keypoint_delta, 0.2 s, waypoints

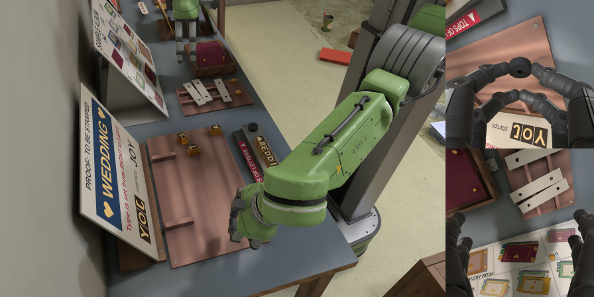R -92 484 877, 0 100 0, -2 0 -100, 126, tips 18 -74 147, 18 74 147, -18 74 147, -18 -74 147. L 46 567 347, -20 90 39, -15 37 -92, 21, tips 18 18 146, 18 -19 146, -18 -6 142, -18 6 142. Base. Camera 633, 1 72 69, 100 -1 0

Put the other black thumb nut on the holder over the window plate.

R500500500 L514507499531496522490504484t500488495i500517494m500503499r500497499 B500500500
